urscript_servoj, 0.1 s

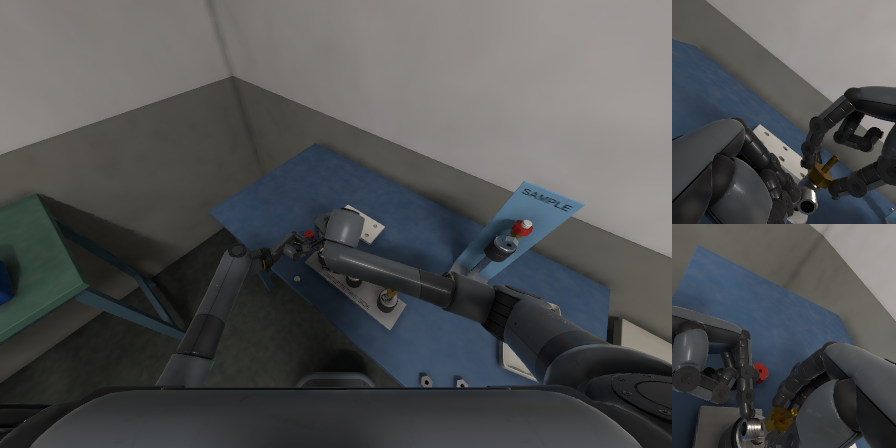R joints 32 28 -62 109 11 -73 57, 507 33 122, 0 1 -100, 94 33 0, 19, tips 16 28 123, 25 65 124, 6 63 125, -13 42 57. L joints -3 14 -7 95 89 -54 -1, 501 68 85, -13 -96 -26, -99 13 0, 0, tips 23 -44 80, 23 -47 124, 6 -44 75, -13 -40 67. Torso joints 798. Base. Head 0 52. Camera 125 0 696, 62 0 -79, 0 -100 0
servoj([0.5558, 0.4968, -1.0793, 1.9073, 0.1971, -1.2787, 0.9938]) # right
rq_move(204) # right
set_thumb([0.016, 0.028, 0.123]) # right
set_index([0.025, 0.065, 0.124]) # right
set_middle([0.006, 0.063, 0.125]) # right
set_ring([-0.013, 0.042, 0.057]) # right
servoj([-0.0551, 0.2420, -0.1177, 1.6515, 1.5521, -0.9402, -0.0091]) # left
rq_move(255) # left
set_thumb([0.023, -0.044, 0.080]) # left
set_index([0.023, -0.047, 0.124]) # left
set_middle([0.006, -0.044, 0.075]) # left
set_ring([-0.013, -0.040, 0.067]) # left
set_torso([0.798])
set_base([0.000, 0.000, 0.0000])
set_head([-0.0004, 0.9065])

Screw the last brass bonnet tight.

servoj([0.5235, 0.3218, -1.0717, 1.8057, -0.0159, -1.5528, 1.3100]) # right
rq_move(245) # right
set_thumb([0.018, 0.036, 0.121]) # right
set_index([0.025, 0.061, 0.123]) # right
set_middle([0.006, 0.060, 0.123]) # right
set_index([0.024, -0.045, 0.123]) # left
set_base([0.000, 0.000, -0.0001])
